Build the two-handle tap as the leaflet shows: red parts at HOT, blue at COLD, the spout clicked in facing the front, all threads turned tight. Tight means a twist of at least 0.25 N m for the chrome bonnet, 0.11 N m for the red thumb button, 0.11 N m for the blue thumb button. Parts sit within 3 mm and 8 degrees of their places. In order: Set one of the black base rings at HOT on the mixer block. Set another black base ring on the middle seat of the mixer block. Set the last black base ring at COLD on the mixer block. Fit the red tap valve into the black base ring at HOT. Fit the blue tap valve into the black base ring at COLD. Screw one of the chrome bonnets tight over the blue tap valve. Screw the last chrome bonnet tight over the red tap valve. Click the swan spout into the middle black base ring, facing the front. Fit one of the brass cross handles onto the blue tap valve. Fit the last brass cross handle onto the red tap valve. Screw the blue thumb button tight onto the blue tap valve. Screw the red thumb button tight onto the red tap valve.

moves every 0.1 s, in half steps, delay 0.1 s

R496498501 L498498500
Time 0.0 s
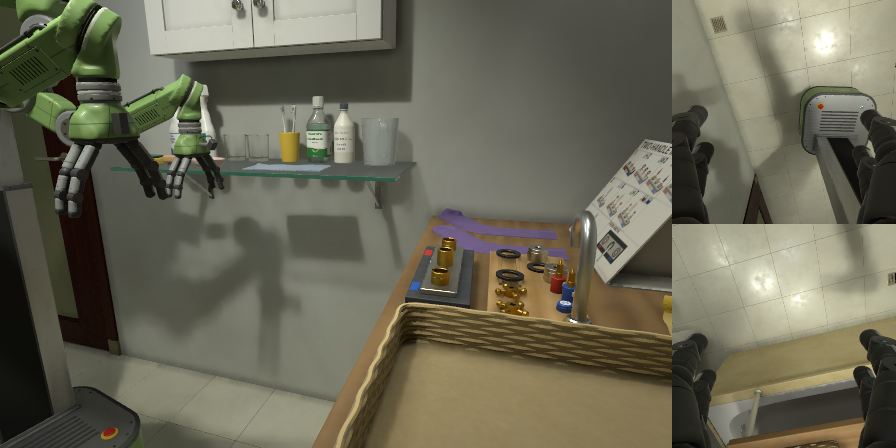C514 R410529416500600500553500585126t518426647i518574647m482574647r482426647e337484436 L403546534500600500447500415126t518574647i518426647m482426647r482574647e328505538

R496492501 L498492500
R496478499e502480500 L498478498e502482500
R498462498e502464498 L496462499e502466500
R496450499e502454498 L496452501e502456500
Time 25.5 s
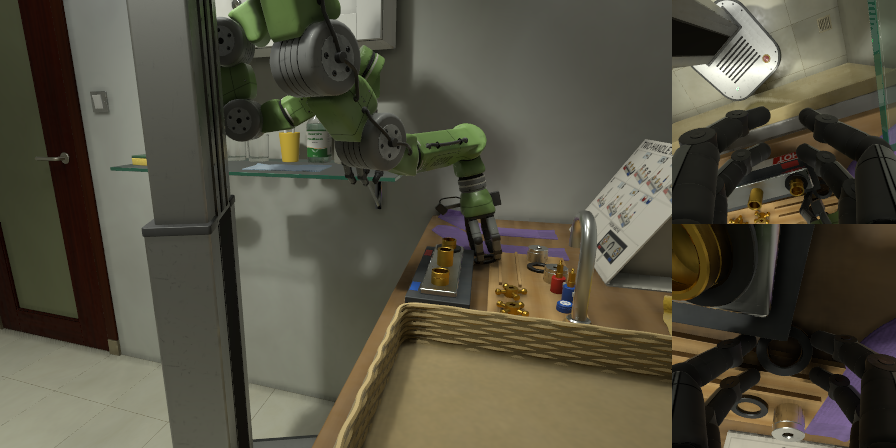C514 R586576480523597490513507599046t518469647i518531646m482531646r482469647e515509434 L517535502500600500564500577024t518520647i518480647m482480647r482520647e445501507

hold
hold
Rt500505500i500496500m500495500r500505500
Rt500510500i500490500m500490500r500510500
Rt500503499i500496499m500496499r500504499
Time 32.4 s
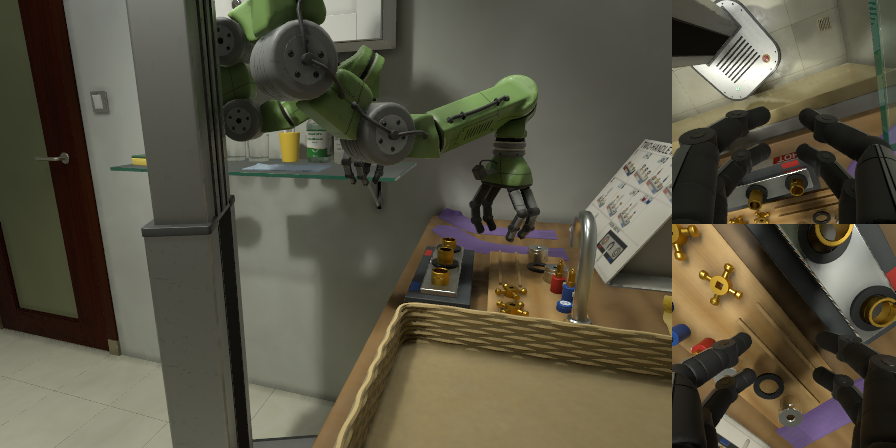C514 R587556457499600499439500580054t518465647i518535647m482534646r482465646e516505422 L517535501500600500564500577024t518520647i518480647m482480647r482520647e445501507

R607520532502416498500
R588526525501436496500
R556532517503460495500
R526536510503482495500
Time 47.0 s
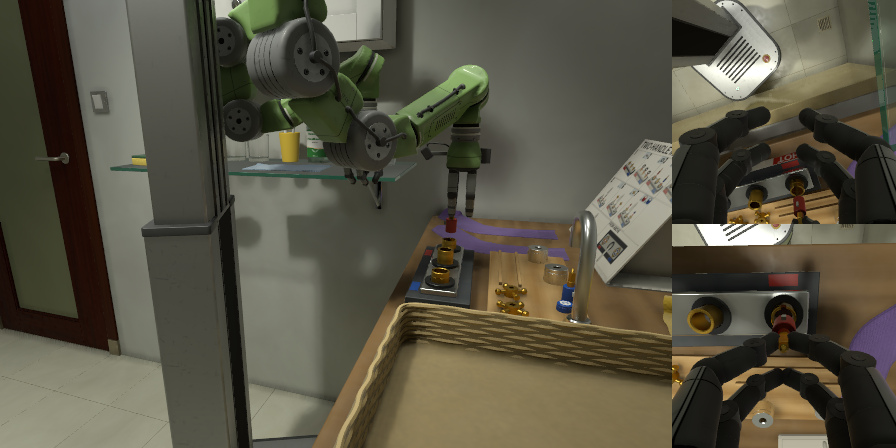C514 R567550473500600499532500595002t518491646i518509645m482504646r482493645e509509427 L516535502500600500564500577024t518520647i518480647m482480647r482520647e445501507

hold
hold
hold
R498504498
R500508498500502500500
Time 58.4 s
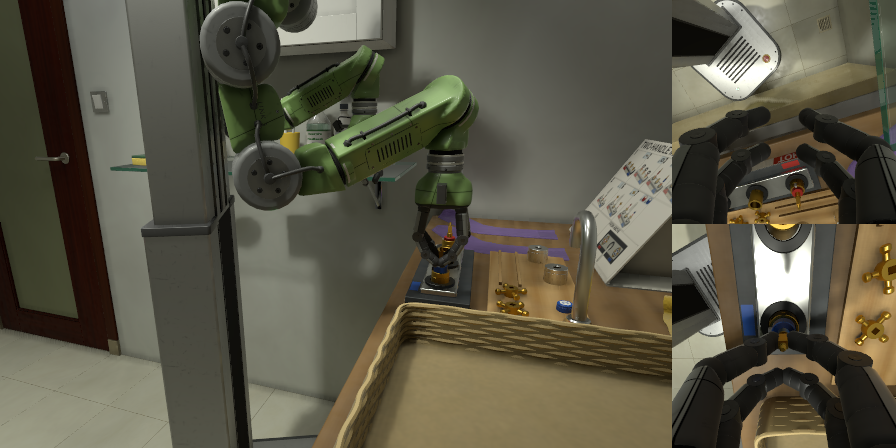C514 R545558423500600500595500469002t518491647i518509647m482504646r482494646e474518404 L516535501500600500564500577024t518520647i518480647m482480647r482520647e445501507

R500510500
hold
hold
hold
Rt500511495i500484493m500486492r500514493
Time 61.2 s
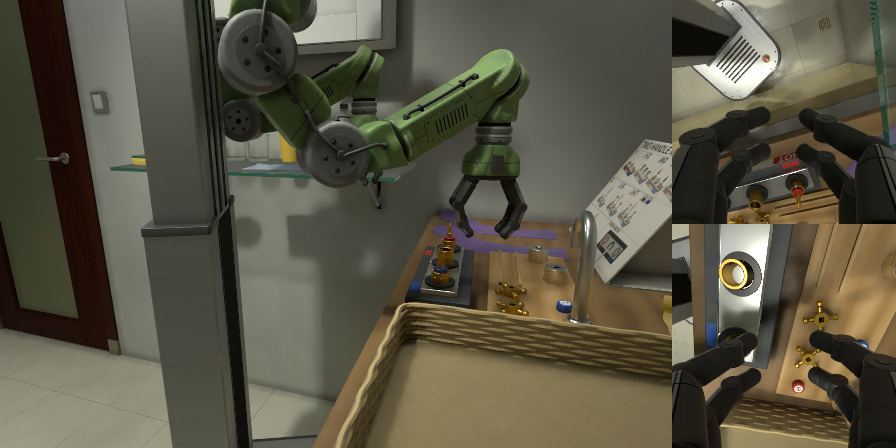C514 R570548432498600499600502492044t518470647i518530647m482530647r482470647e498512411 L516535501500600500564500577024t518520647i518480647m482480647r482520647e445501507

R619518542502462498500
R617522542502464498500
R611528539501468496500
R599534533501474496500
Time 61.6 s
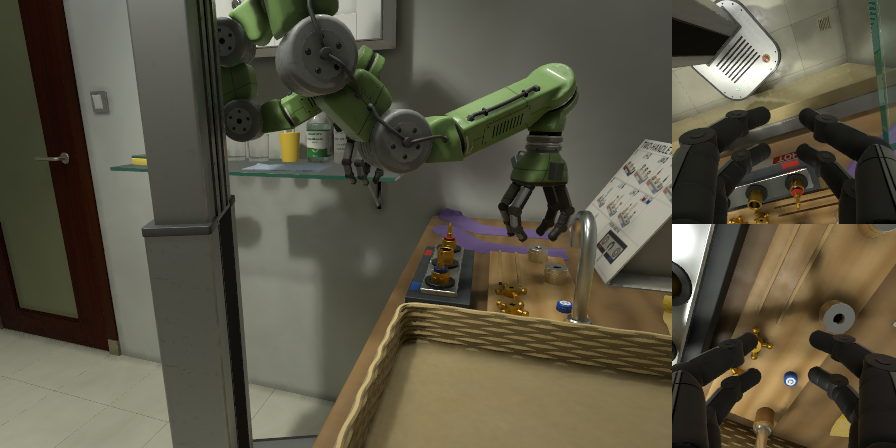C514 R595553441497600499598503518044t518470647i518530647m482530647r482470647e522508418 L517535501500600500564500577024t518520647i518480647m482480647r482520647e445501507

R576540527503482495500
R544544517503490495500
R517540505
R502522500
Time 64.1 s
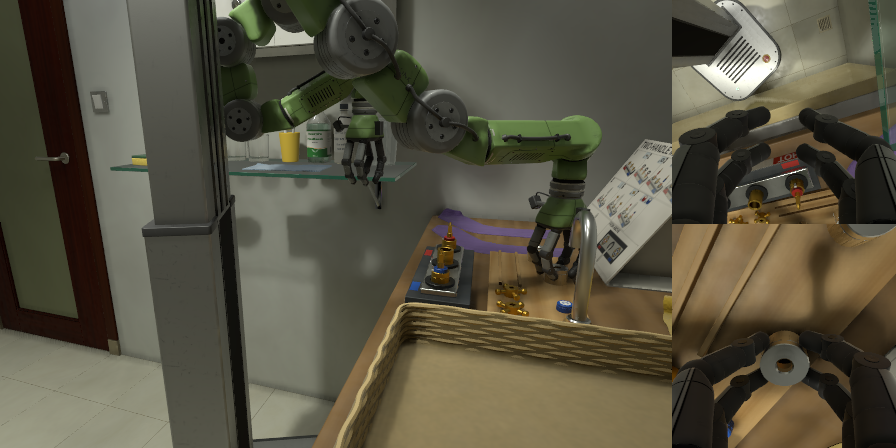C514 R609574447499600500596501529023t518481647i518520647m482521647r482479647e537501423 L517535501500600500564500577024t518520647i518480647m482480647r482520647e445501507

Rt500506497i500492496m500491496r500507497
Rt500512495i500485493m500484493r500515493
Rt500515493i500479491m500479491r500520491
R498488500t500514494i500481492r500519492
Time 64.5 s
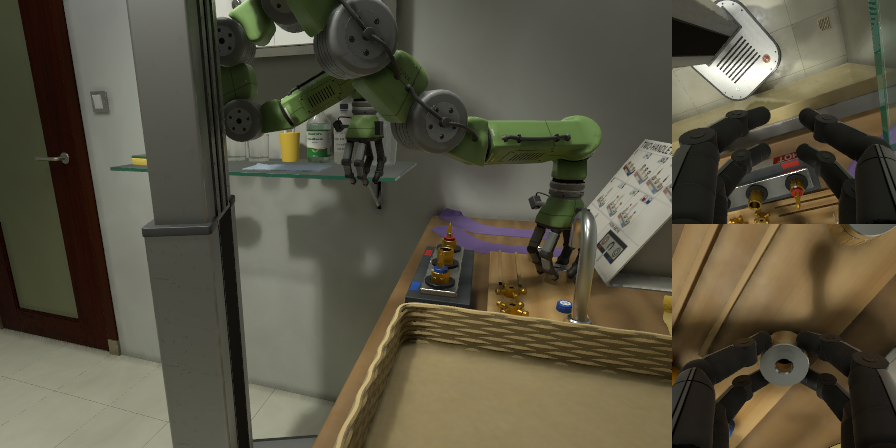C514 R609574447499600500596501529020t519483647i518518646m482519646r482481646e537501423 L517535501500600500564500577024t518520647i518480647m482480647r482520647e445501507

R498468500502500498500
R491450497502488498500m500481493r500517494
R476438492500470500500
R463438488498446500500
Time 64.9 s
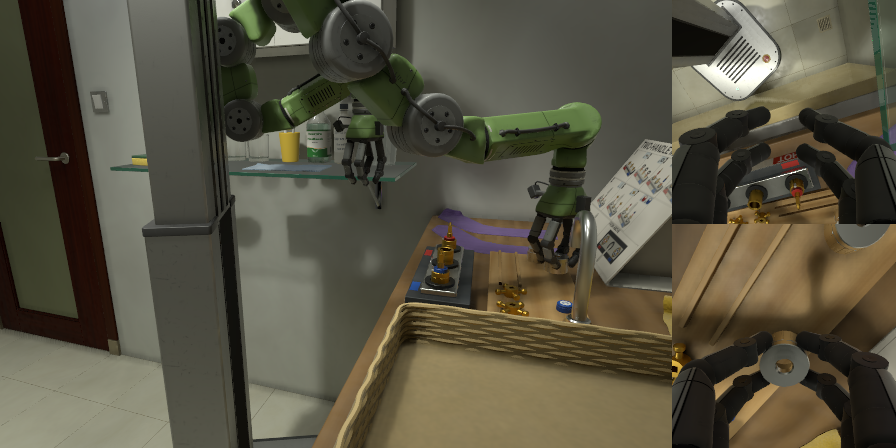C514 R608567446501600500594499535019t519483646i518518646m482519646r482482646e535502423 L517535501500600500564500577024t518520647i518480647m482480647r482520647e445501507

R455448486500418500500
R451462484500400502500
R451470484498394502500
R453476486498394500500
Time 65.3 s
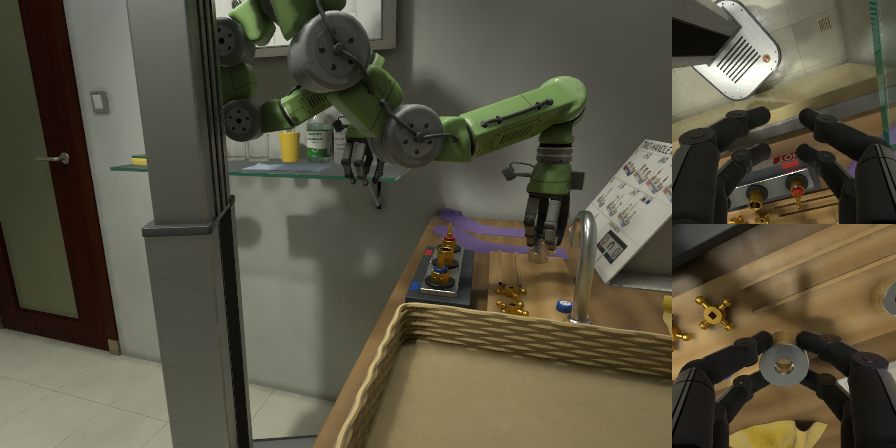C514 R599557443501600501557499582019t519483646i518518646m482519646r482482646e527506420 L516535501500600500564500577024t518520647i518480647m482480647r482520647e445501507

R455480488498394502500
R457482487498394502500
R459482487500394502500
R459484487500394500500
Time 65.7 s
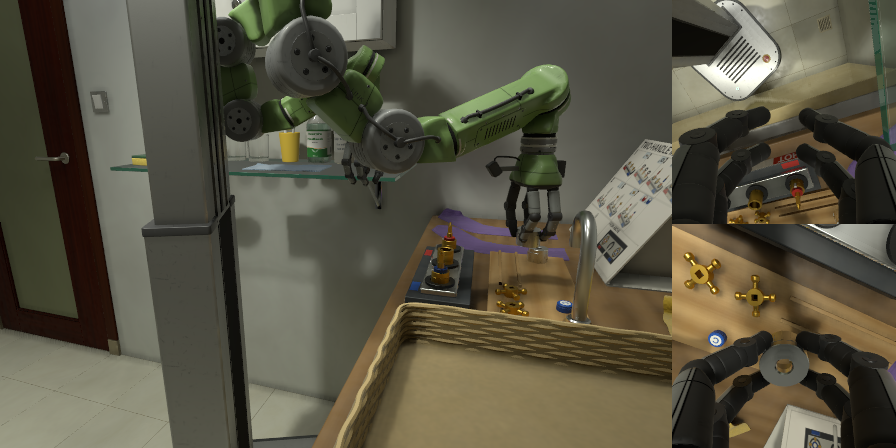C514 R590553441500600500483500599019t519483646i518518646m482519646r482482646e519508418 L517535501500600500564500577024t518520647i518480647m482480647r482520647e445501507

R457486487500394500500
R457486487498394500500
R459486489498394500500
R461488489498394502500
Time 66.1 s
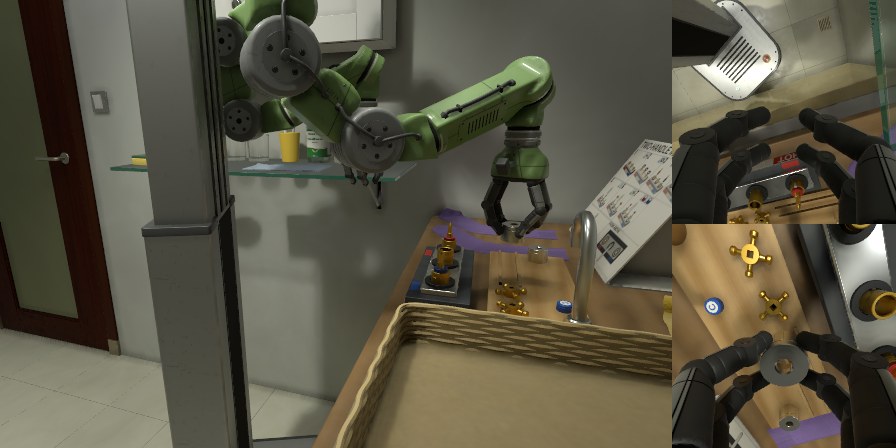C514 R581549438500600500419500558019t519483646i518518646m482519646r482482646e511507415 L516535501500600500564500577024t518520647i518480647m482480647r482520647e445501507

R461488487500394502500
R459486487500394500500t498513495i501481493m501482493r501518493
R459488489500396500500
R459488489500396500500i501481493m501482493r501518493
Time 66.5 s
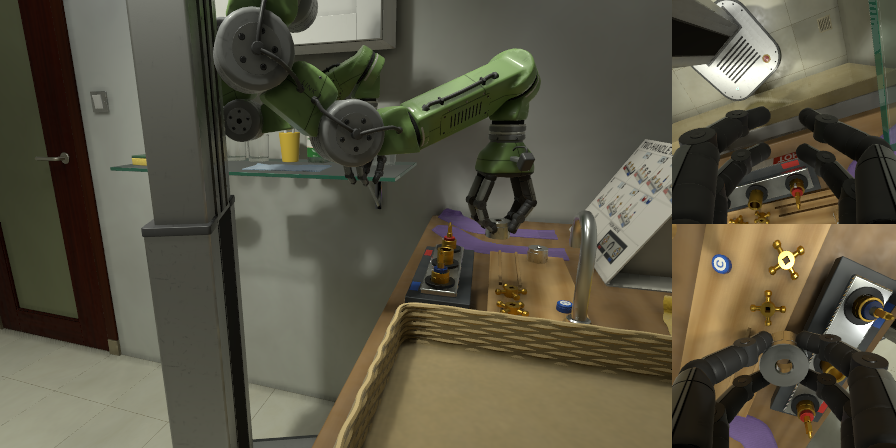C514 R573547435500600500401500484019t519483646i518518646m482519646r482482646e503504413 L517535501500600500564500577024t518520647i518480647m482480647r482520647e445501507

R459488487500394500500t499513495i501481493m501481493r501517494
R459488487500394500500i501481493m501481493r501517494
R457488487498394500500i501482493m501481493r501517494
R457490487498394500500i501482493m501481493r501518494
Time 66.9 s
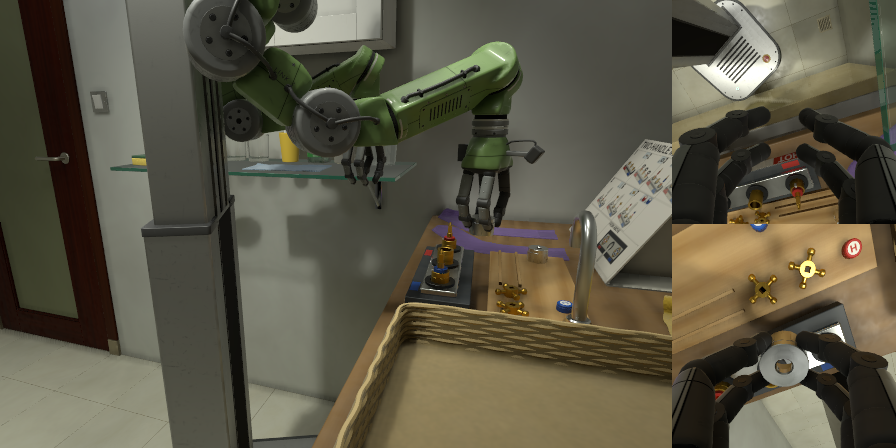C514 R565544433500600500441500419019t519483646i518518646m482519646r482482646e495500410 L516535501500600500564500577024t518520647i518480647m482480647r482520647e445501507

R457490487500394500500i501482493m501481493r501518494
R455492486500394502500i501481493m501481493r501518493
R451492486500394502500i501481493m501481493r501518493
R453498486500402500500i501481493m501481493r501517493e452488484
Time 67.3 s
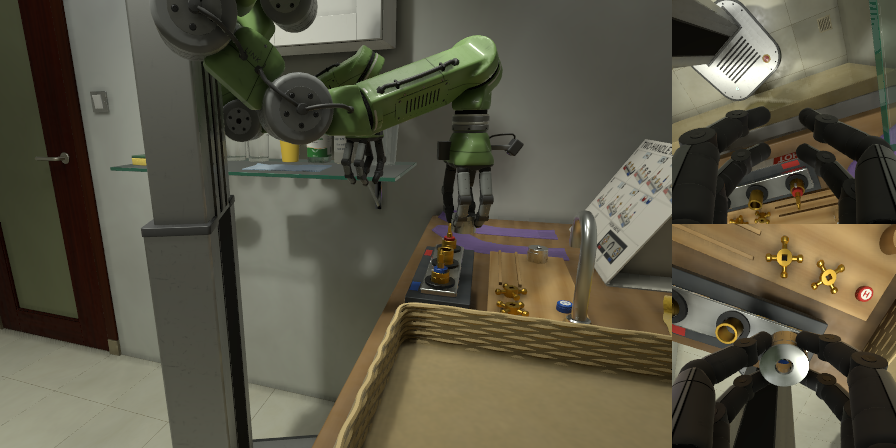C514 R555543430500600500515500401019t519483646i518518646m482519646r482482646e485496407 L516535501500600500564500577024t518520647i518480647m482480647r482520647e445501507

R457504487500414500500i502481493m502481493r502517493
R466516490500436500500i502481493m502481493r502517493
R479528494500468500500i502481493m502481493r502517493
R489530496i502481492m502481492r502517493
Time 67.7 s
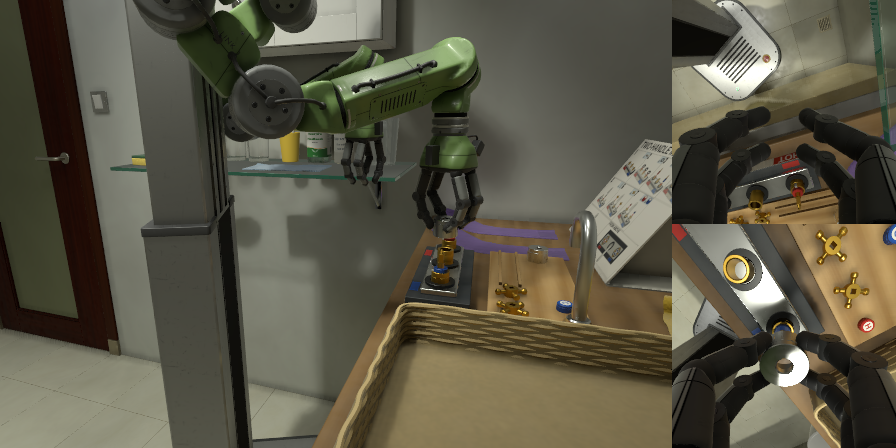C514 R548544428501600500563500422019t519483646i518518646m482519646r482482646e475493403 L516535501500600500564500577024t518520647i518480647m482480647r482520647e445501507

R498516498i502481492m502481492r502517493
Ri502481492m502481493r502517493
Ri502481493m502481493r502517493
Ri502481493m502481493r502517493
Ri502481493m502481493r502517493
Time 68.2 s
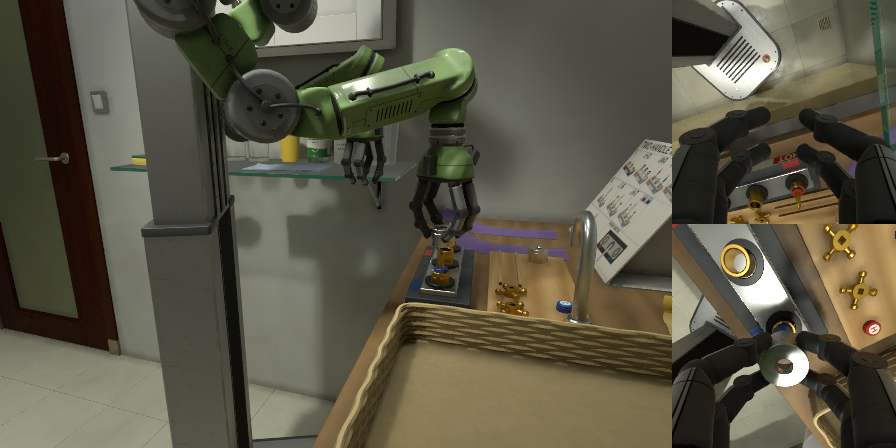C514 R546548427501600500566500425019t519483646i518518646m482519646r482482646e474495403 L516535501500600500564500577024t518520647i518480647m482480647r482520647e445501507

R500502500500498500500i502481493m502481493r502517493
R500514502500498502500i502481492m502481492r502517493
R500526502500498502500i502481492m502481492r502517493
R500536502i502481492m502481493r502517493
R500540502i502481493m502481493r502517493
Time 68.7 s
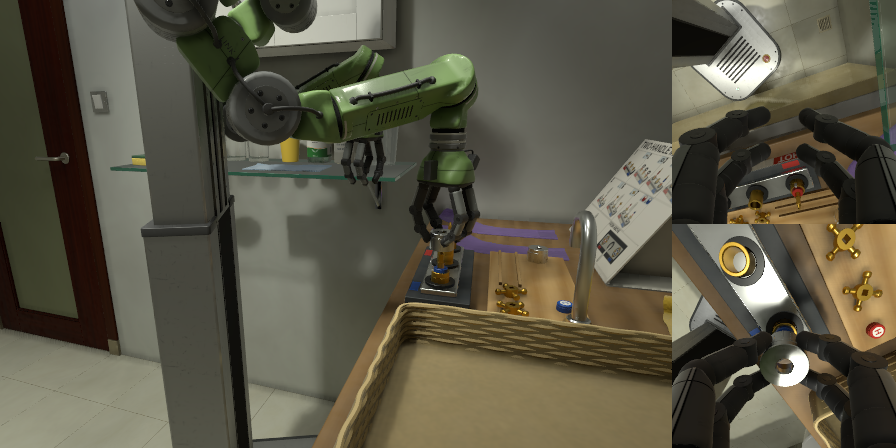C514 R546551427500600500566500425019t519483646i518518646m482519646r482482646e474496403 L516535501500600500564500577024t518520647i518480647m482480647r482520647e445501507

R498542500i502481493m502481493r502517493
R500540500i502481493m502481493r502517493
R500534500i502481492m502481493r502517493
R500526498i502481492m502481493r502517493
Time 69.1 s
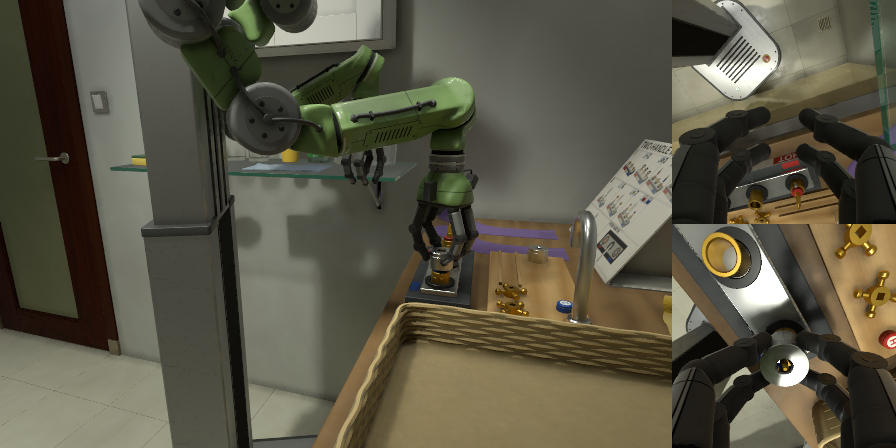C514 R547560428499600500567500425019t519483646i518518646m482519646r482482646e474499403 L516535501500600500564500577024t518520647i518480647m482480647r482520647e445501507

R498518498i502481493m502481493r502517494
Ri502481493m502481493r502517494
Ri502481493m502481493r502517494
R500498502i502481492m502481492r502517493
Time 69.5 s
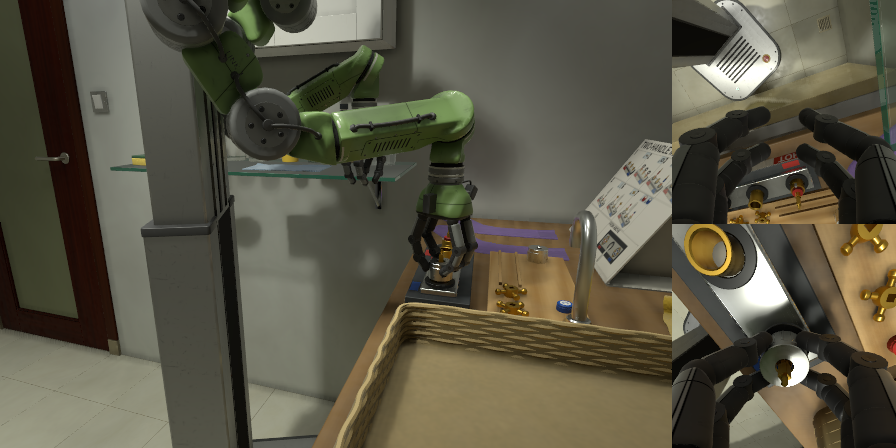C514 R546564427500600500567500425019t519483646i518518646m482519646r482482646e474500403 L516535501500600500564500577024t518520647i518480647m482480647r482520647e445501507

R500498502500504500500i502481492m502481492r502517493
R500498502500528500500i502481493m502481493r502517494
R500498502500556500500i502481493m502481493r502517494
R500498502500586500500i502481493m502481493r502517494
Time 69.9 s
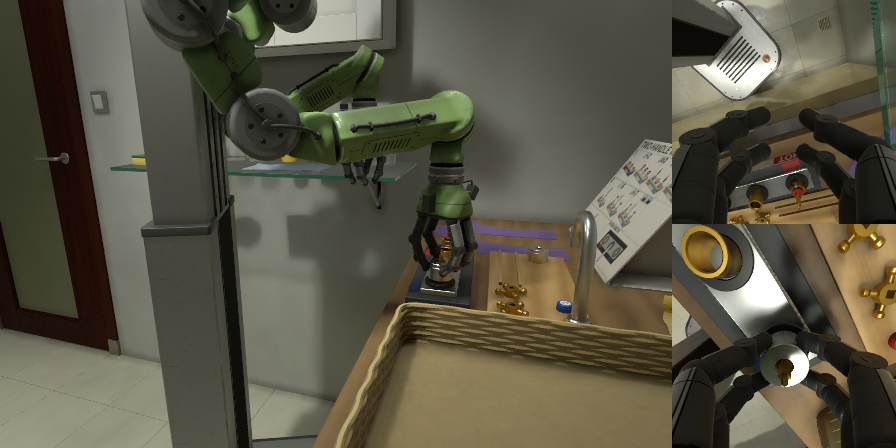C514 R546564427500600500560500420019t519483646i518518646m482519646r482482646e474501403 L516535501500600500564500577024t518520647i518480647m482480647r482520647e445501507

R500498500500606500500i502481492m502481492r502517493
R502498500500614500500i502481492m502481492r502517493
R502498500500614500500i502481492m502481492r502517493
R500498500500614500500i502481492m502481492r502517493
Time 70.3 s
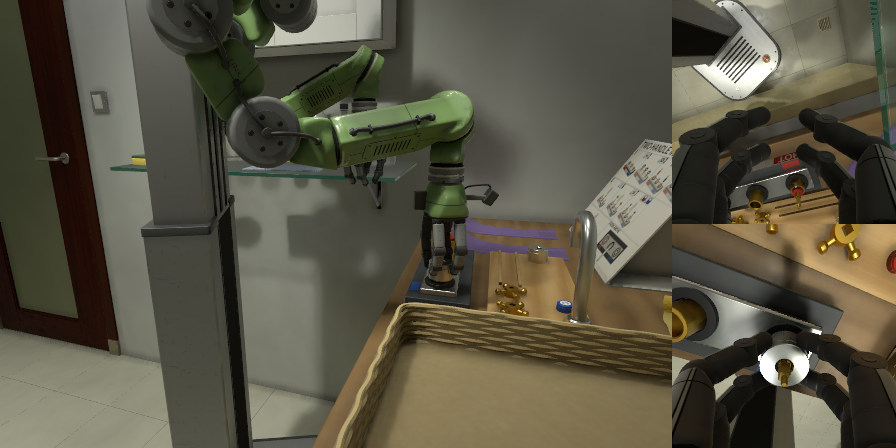C514 R547564427500600500493500400019t519483646i518518646m482519646r482482646e474504403 L516535501500600500564500577024t518520647i518480647m482480647r482520647e445501507

R500498500500616500500i502481492m502481492r502517493
R500498500500616502500i502481493m502481493r503517494
R500498500500616502500i503481493m503481493r503517494
R500498500500614500500i503481492m503481492r503517493
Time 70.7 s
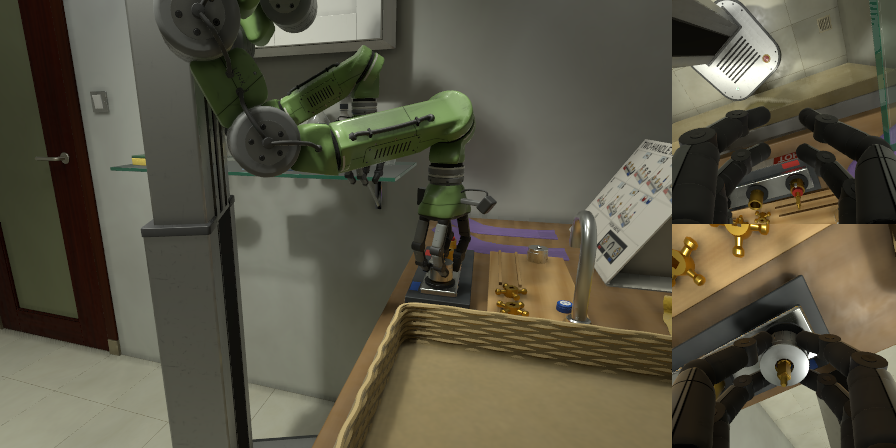C514 R547564427500600501421500439019t519483646i518518646m482519646r482482646e474507403 L516535501500600500564500577024t518520647i518480647m482480647r482520647e445501507

R500498500500614500500i503481492m503481492r503517493
R498498498500616500500i503481492m503481492r503517493
R498498498500616500500i503481492m503481492r503517493
R498498500500614500500i503481492m503481492r503517493
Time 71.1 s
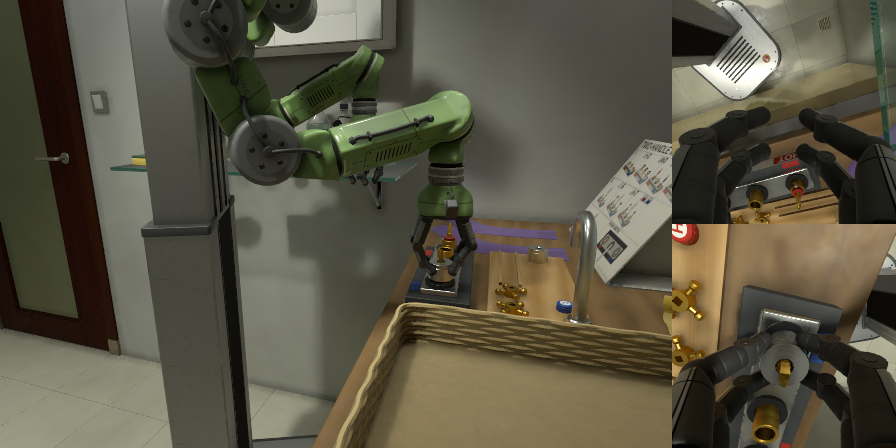C514 R547564427501600501402500519019t519483646i518518646m482519646r482482646e474510403 L516535501500600500564500577024t518520647i518480647m482480647r482520647e445501507

R498498500500614502500i503481492m503481492r503517493
R498498500500614502500i503481492m503481492r503517493
R498498500500616500500i503482493m503481493r503517493
R498498500500614500500i503481492m503481492r503517493
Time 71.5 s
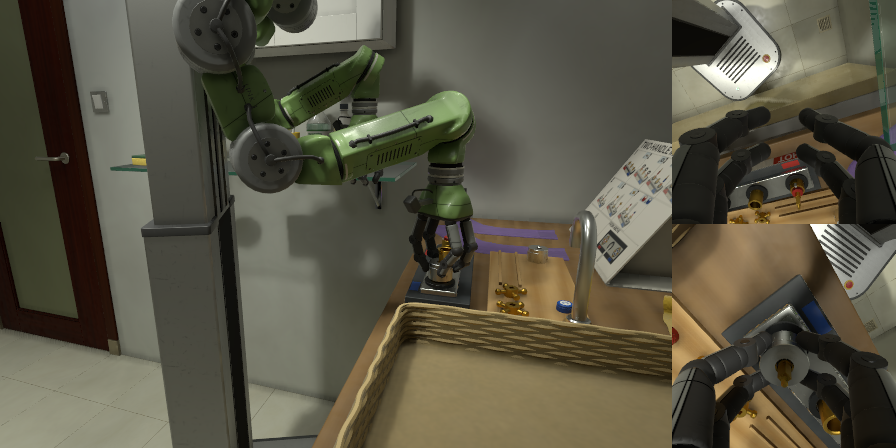C514 R546564427500600500440500580019t519483646i518518646m482519646r482482646e474512403 L516535501500600500564500577024t518520647i518480647m482480647r482520647e445501507

R498498500500614500500i503481492m503481492r503517493
R498498502500614500500i503481492m503481492r503517493
R498498502500616500500i503482492m503481492r503517493
R498498502500616500500t498513495i503482493m503481493r503517493
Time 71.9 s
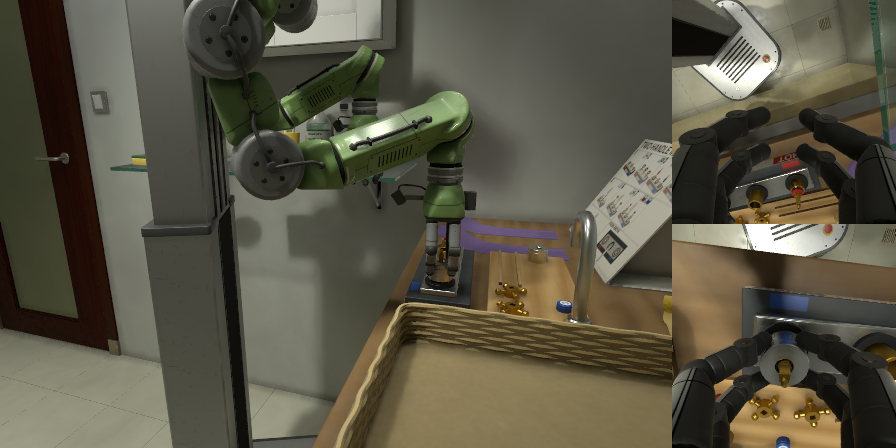C514 R546564427500600499530500595019t519483646i518518646m482519646r482482646e474515403 L516535501500600500564500577024t518520647i518480647m482480647r482520647e445501507

R498498502500614500500i503482493m503481493r503517493
R498498502500614500500i503482493m503481493r503517493
R498498502500612500500i503482493m503481492r503517493
R498498502500596500500i503482493m503481492r503517493
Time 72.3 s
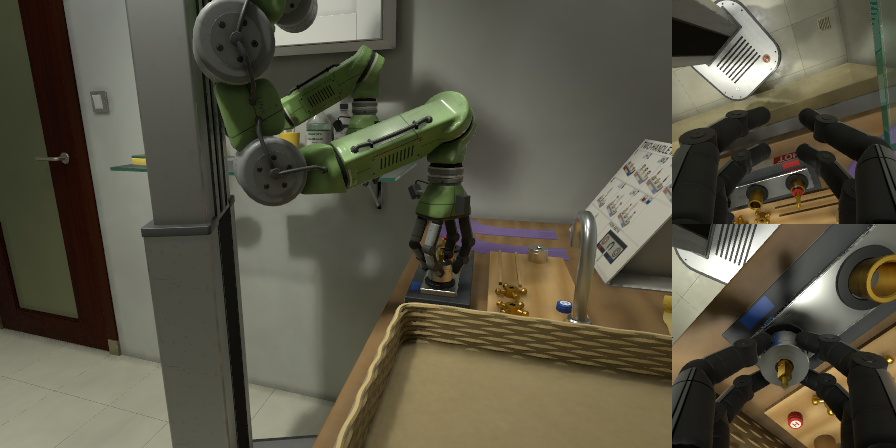C514 R546564427500600499591501541019t518483646i518518646m482519646r482482646e475517403 L516535501500600500564500577024t518520647i518480647m482480647r482520647e445501507

R498498502500574498500i503482493m503481492r503517493
R498498502500542498500i503482493m503481492r503517493
R498498502500516500500i503482492m503481492r503517493
Ri503482492m503481492r503517493
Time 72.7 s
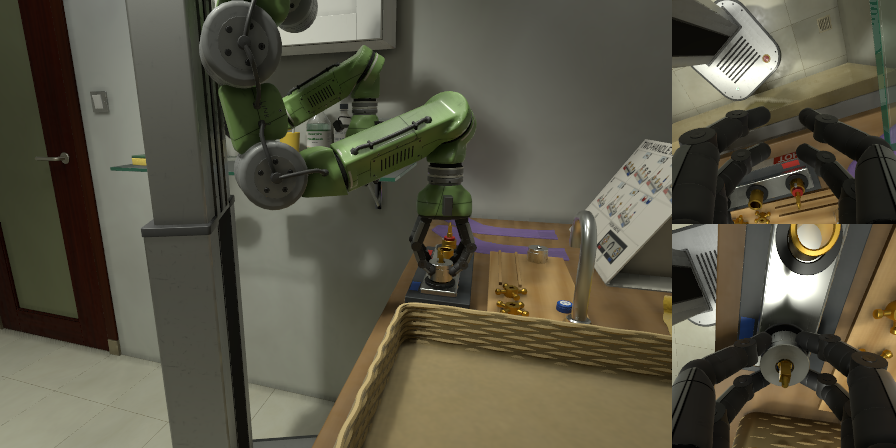C514 R546564427500600499599500489019t518483646i518518646m482519646r482482646e475518403 L516535501500600500564500577024t518520647i518480647m482480647r482520647e445501507

Ri503482493m503481492r503517493
Rt499510496i502486495m502485495r502513495
R498498502500492500500t500503499i501495499m501495499r501505499
R498498502500482500500t500499500i500501500m500501500r500499500
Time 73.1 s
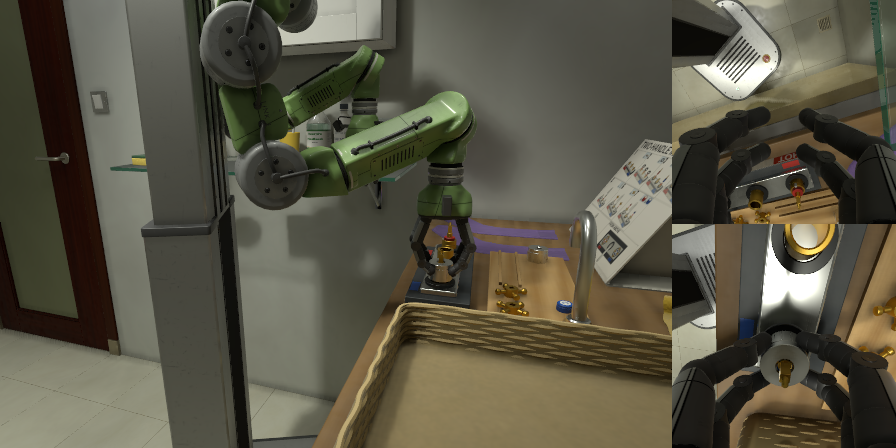C514 R546564427500600499599500486019t518483646i518518646m482519646r482482646e476518403 L516535501500600500564500577024t518520647i518480647m482480647r482520647e445501507

R498500500500462500500t500499500i500501500m500501500r500499500e496492499
R498500500500438500500t500498500i500501500m500502500r500499500
R498500500500410500500t500498500i500501500m500502500r500498500
R498500500500392500500t500494500i500504500m500505500r500495500
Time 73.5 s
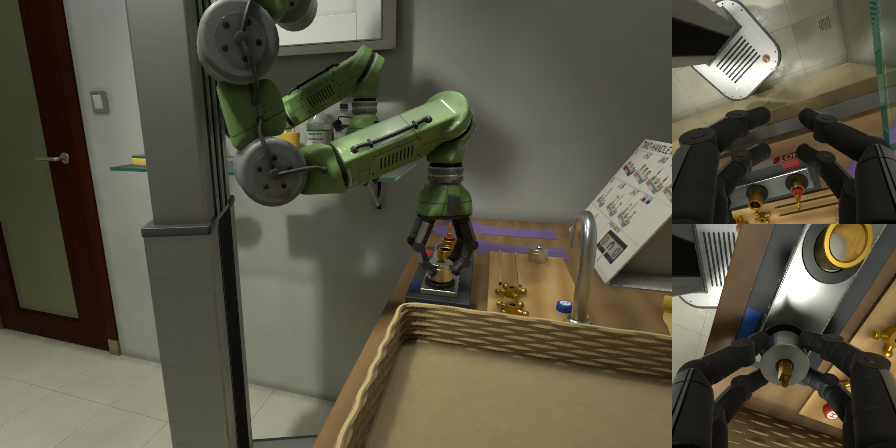C514 R546564427500600499598500520024t519480647i518521647m482522647r482479647e475517403 L516535501500600500564500577024t518520647i518480647m482480647r482520647e445501507

R500500498500384500500t500494500i500505500r500495500
R500500498500382500500t500496500m500504500
R500500498500382500500i500502500m500500499r500499500
R500498498500382500500m500499500
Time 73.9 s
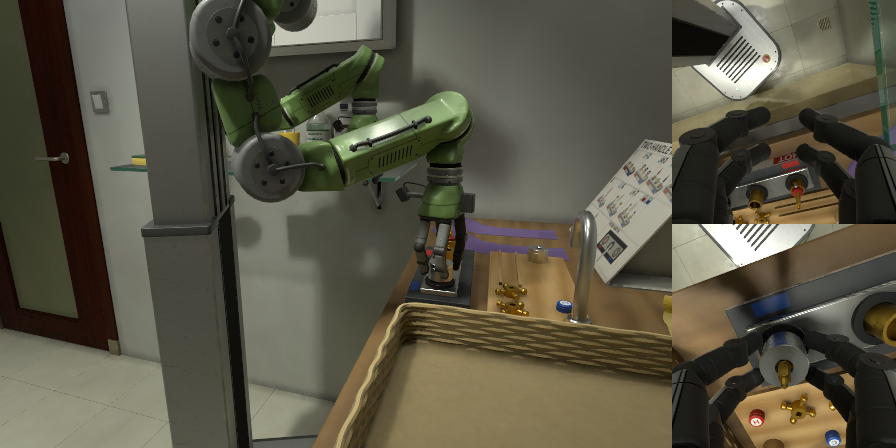C514 R546564427500600500549500587035t519475647i518525647m482527647r482474647e475515403 L516535501500600500564500577024t518520647i518480647m482480647r482520647e445501507

R500500498500382500500m500499500
R500500500500382500500
R500500500500382500500
R500500500500384500500
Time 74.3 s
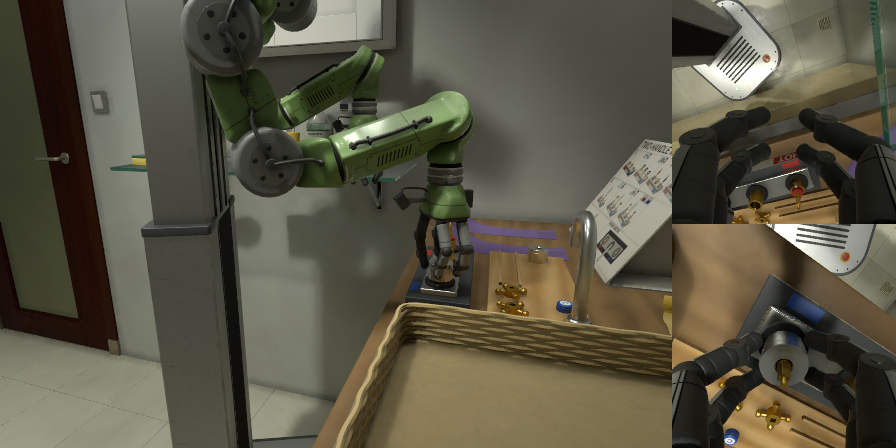C514 R546564427500600500465500594035t519475647i518526647m482526647r482474647e474513403 L516535501500600500564500577024t518520647i518480647m482480647r482520647e445501507

R500498500500384500500
R500498500500382500500
R500500500500382500500
R500500500500382500500
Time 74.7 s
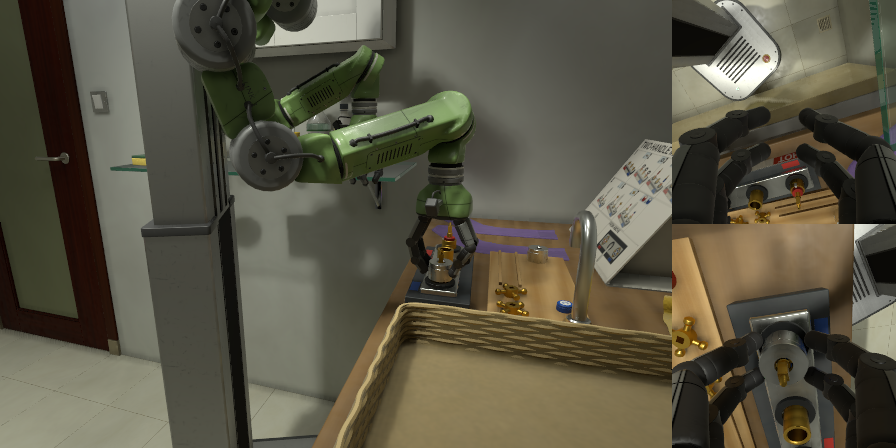C514 R547564427500600500406500534035t519475647i518526647m482526647r482474647e474511403 L516535501500600500564500577024t518520647i518480647m482480647r482520647e445501507

R500500500500384500500
R500500500500384500500
R498498500502382500500
R498498500502382500500
